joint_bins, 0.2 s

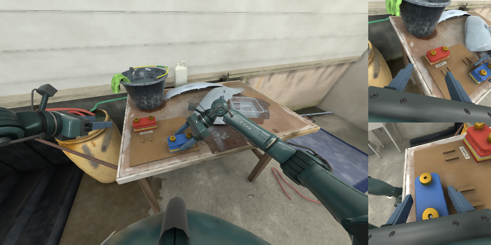R joints 52 27 -51 87 -81 78 -59, 466 -7 44, -19 76 -62, 97 24 0, 76. L joints 71 89 -69 132 -114 40 30, 464 275 160, 75 -34 -57, -42 -91 -1, 70. Torso joints 247. Base. Camera 114 -5 435, 77 -4 -64, -5 -100 0

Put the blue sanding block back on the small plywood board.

131 135 132 134 131 130 136 175 128 128 128 128 128 128 128 162 128 128 128 128
